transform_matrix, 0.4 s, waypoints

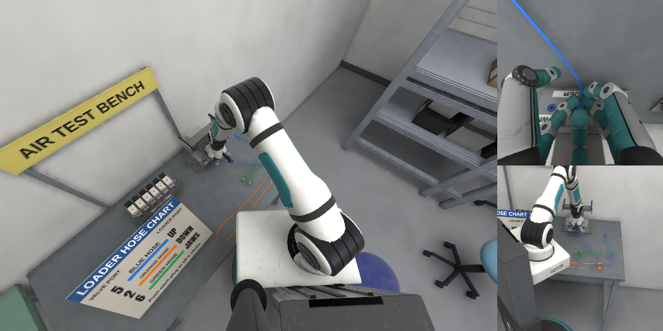R 562 350 911, 20 21 -96, 6 97 23, 45, tips 0 -60 146, 21 -7 147, 11 4 148, 12 -17 93, -5 -8 146. Base. Camera 7 186 1797, 48 -2 -88, -4 -100 0
matrix: -0.979 0.056 0.197 0.562 0.098 0.972 0.211 0.350 -0.180 0.226 -0.957 0.911; gripper: 0.045; thumb: 0.000 -0.060 0.146; index: 0.021 -0.007 0.147; middle: 0.011 0.004 0.148; ring: 0.012 -0.017 0.093; little: -0.005 -0.008 0.146
base: 0.000 0.000 0.000

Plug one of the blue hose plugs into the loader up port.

matrix: -0.974 0.051 0.220 0.570 0.103 0.968 0.231 0.356 -0.201 0.247 -0.948 0.912; gripper: 0.031; middle: 0.002 0.004 0.146; ring: 0.012 -0.017 0.094; little: -0.004 0.001 0.144
base: -0.001 0.001 -0.001
